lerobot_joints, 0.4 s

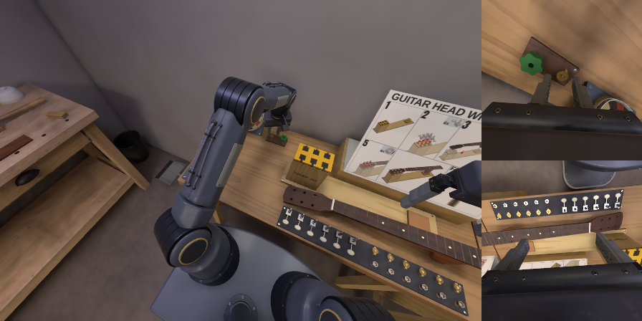R joints -21 -12 -6 98 -21 99 14, 298 -267 323, 0 0 -100, 0 100 0, 110. L joints -21 56 -22 65 -7 58 41, 627 149 49, 12 6 -99, -50 87 0, 34. Torso joints 506. Base. Camera 38 31 649, 51 25 -82, 44 -90 0
{"right_j1.pos": -21.2, "right_j2.pos": -11.8, "right_j3.pos": -5.5, "right_j4.pos": 98.1, "right_j5.pos": -20.7, "right_j6.pos": 98.8, "right_j7.pos": 13.5, "right_grip.pos": 100, "left_j1.pos": -20.5, "left_j2.pos": 55.9, "left_j3.pos": -22.2, "left_j4.pos": 65.0, "left_j5.pos": -7.3, "left_j6.pos": 57.7, "left_j7.pos": 40.7, "left_grip.pos": 31, "t1.pos": 506.3, "forward.pos": 0.0, "left.pos": 0.0, "turn_left.pos": 0.0}

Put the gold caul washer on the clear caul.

{"right_j1.pos": -21.2, "right_j2.pos": -11.8, "right_j3.pos": -5.5, "right_j4.pos": 98.1, "right_j5.pos": -20.7, "right_j6.pos": 98.8, "right_j7.pos": 13.5, "right_grip.pos": 100, "left_j1.pos": -20.3, "left_j2.pos": 56.3, "left_j3.pos": -22.3, "left_j4.pos": 64.7, "left_j5.pos": -7.4, "left_j6.pos": 57.1, "left_j7.pos": 40.6, "left_grip.pos": 31, "t1.pos": 506.3, "forward.pos": 0.0, "left.pos": -0.2, "turn_left.pos": 0.0}
